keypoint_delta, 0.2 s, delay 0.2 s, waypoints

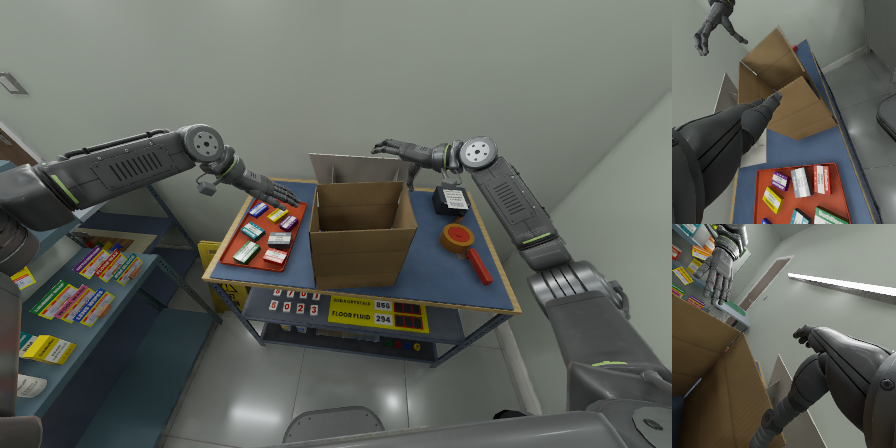R 144 355 512, -46 84 28, -72 -54 44, 81, tips 13 -31 89, 18 110 90, 3 110 91, -11 111 88, -26 106 69. L -182 401 410, -12 99 -3, -95 -13 -28, 25, tips 46 -88 62, 23 -121 81, 3 -129 86, -15 -121 82, -33 -102 74. Base. Head -5 47. Camera 1563, 0 74 68, 100 0 0

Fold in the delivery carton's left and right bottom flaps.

R516550502499500499501500501t500500501i500500500m500500500r500500500l500500500 L518546500504501501496499499t500500500i500500500m500500500r501500500l500499498 B500500500
